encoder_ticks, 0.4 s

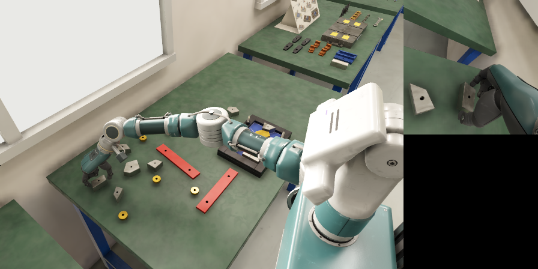R joints 77 25 -87 42 109 -50 -45, 735 -133 869, 1 -1 -100, 64 77 0, 37, tips 15 11 124, 15 84 126, 6 44 74, -10 40 66, -21 39 59. Torso joints 692. Base. Camera 177 309 1696, 26 -67 -69, -92 -38 2
2928,2338,1056,2530,3290,1480,1537,37,15,11,124,15,84,126,6,44,74,-10,40,66,-21,39,59,692,0,0,2048

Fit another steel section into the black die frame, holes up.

2929,2338,1056,2530,3290,1480,1537,29,15,17,124,15,79,126,6,44,74,-10,40,66,-21,39,60,692,0,0,2048
